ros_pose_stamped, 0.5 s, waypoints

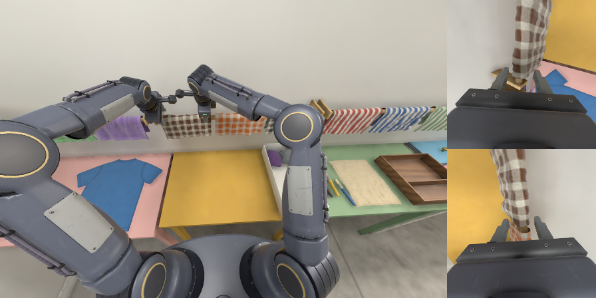R 621 47 398, 47 4 -88, 88 0 47, 55. L 614 238 397, 56 0 -83, -83 0 -56, 54. Base. Head -3 49. Camera 52 -3 803, 66 -3 -75, -5 -100 0
right_pose: {position: {x: 0.6215, y: 0.0474, z: 0.3982}, orientation: {x: 0.685, y: 0.688, z: 0.182, w: 0.158}}
right_gripper: {position: 0.0548}
left_pose: {position: {x: 0.6135, y: 0.2379, z: 0.3973}, orientation: {x: -0.678, y: 0.675, z: -0.206, w: 0.205}}
left_gripper: {position: 0.0542}
base: {forward: 0.0000, left: 0.0000, turn_left: 0.000}
head: {pan: -0.052, tilt: 0.849}

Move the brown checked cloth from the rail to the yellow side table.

right_pose: {position: {x: 0.6363, y: 0.0458, z: 0.3923}, orientation: {x: 0.697, y: 0.696, z: 0.155, w: 0.071}}
right_gripper: {position: 0.0508}
left_pose: {position: {x: 0.6204, y: 0.2365, z: 0.3883}, orientation: {x: -0.669, y: 0.668, z: -0.228, w: 0.231}}
left_gripper: {position: 0.0512}
base: {forward: -0.0001, left: 0.0002, turn_left: 0.000}
head: {pan: -0.054, tilt: 0.849}
